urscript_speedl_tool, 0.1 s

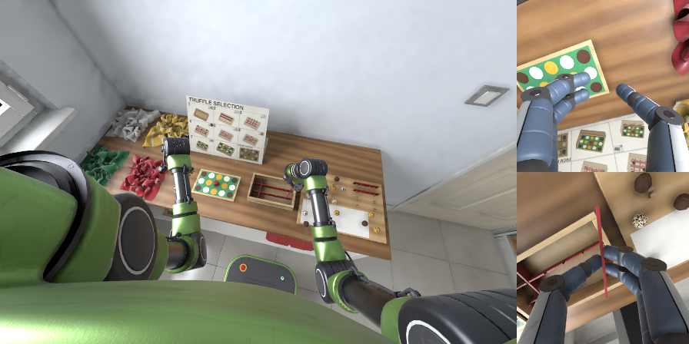R 164 808 386, 14 99 1, 81 -11 -58, 0, tips 0 -8 145, 12 8 146, -12 7 146. L -338 767 446, 0 100 0, -80 0 60, 32, tips 0 25 145, 12 -24 146, -12 -24 147. Base. Camera 1709, 0 87 49, 100 0 0

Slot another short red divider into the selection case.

speedl(in_tool([-0.070, -0.202, -0.027, 0.06, 0.13, -0.69]), a=5) # right
rq_move(255) # right
set_thumb([0.000, 0.000, 0.000]) # right
set_index([0.000, 0.000, 0.000]) # right
set_middle([0.000, 0.000, 0.000]) # right
speedl(in_tool([0.001, 0.003, 0.002, 0.00, 0.00, 0.00]), a=5) # left
rq_move(191) # left
set_thumb([0.000, 0.000, 0.000]) # left
set_index([0.000, 0.000, 0.000]) # left
set_middle([0.000, 0.000, 0.000]) # left
set_base([0.000, 0.000, 0.00])
